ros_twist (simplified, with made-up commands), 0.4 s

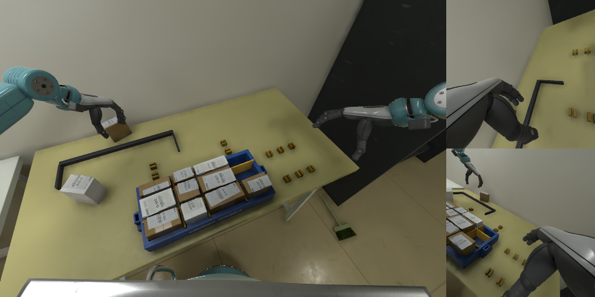R 469 -311 217, -19 32 -93, 86 51 0, 96, tips 16 -21 118, 21 115 119, 4 116 120. L 546 372 181, -14 -7 -99, -96 25 12, 61, tips 15 -8 125, 21 -83 125, 4 -85 125. Base. Head 1 52. Camera 125 1 611, 62 1 -79, 2 -100 0

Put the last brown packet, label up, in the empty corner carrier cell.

right_twist: {linear: {x: 0.000, y: 0.000, z: 0.000}, angular: {x: 0.00, y: 0.00, z: 0.00}}
right_gripper: {position: 0.096}
right_thumb: {thumb_x: 0.000, thumb_y: 0.000, thumb_z: 0.000}
right_index: {index_x: 0.000, index_y: 0.000, index_z: 0.000}
right_middle: {middle_x: 0.000, middle_y: 0.000, middle_z: 0.000}
left_twist: {linear: {x: 0.109, y: 0.090, z: -0.054}, angular: {x: -0.16, y: -0.33, z: 0.93}}
left_gripper: {position: 0.061}
left_thumb: {thumb_x: 0.000, thumb_y: 0.000, thumb_z: 0.000}
left_index: {index_x: 0.000, index_y: -0.007, index_z: 0.000}
left_middle: {middle_x: 0.000, middle_y: 0.000, middle_z: 0.000}
cmd_vel: {linear: {x: 0.000, y: 0.000}, angular: {z: 0.000}}
head: {pan: 0.00, tilt: 0.00}
